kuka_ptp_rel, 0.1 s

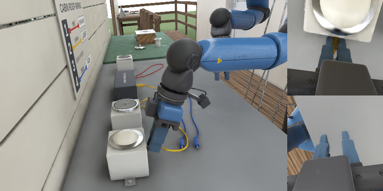R joints -37 -25 125 14 -85 -44, 247 -22 77, 5 34 -94, 99 -14 0, 26. L joints 15 9 88 5 -77 -15, 553 322 53, 34 0 -94, 1 -100 0, 11. Torso joints 803. Base. Camera 589 772 383, -4 -91 -40, -99 8 -8

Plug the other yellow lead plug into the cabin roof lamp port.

R: PTP_REL {A1 -0.71, A2 1.14, A3 -0.75, A4 -0.19, A5 -0.22, A6 0.78}
L: PTP_REL {A1 -0.01, A2 0.06, A3 -0.06, A4 -0.09, A5 -0.12, A6 0.05}
L: GRIP(26.1)
